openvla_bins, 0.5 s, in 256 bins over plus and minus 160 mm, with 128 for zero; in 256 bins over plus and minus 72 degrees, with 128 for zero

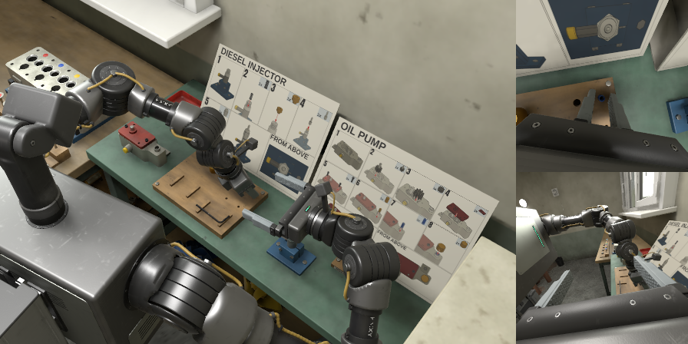R 14 51 1165, -81 -37 44, 57 -63 53, 110. L -18 49 1509, 41 46 79, 44 66 -61, 24. Camera 1191, -1 -67 -74

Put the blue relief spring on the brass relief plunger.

128 128 128 128 128 128 255 128 128 129 128 129 129 1
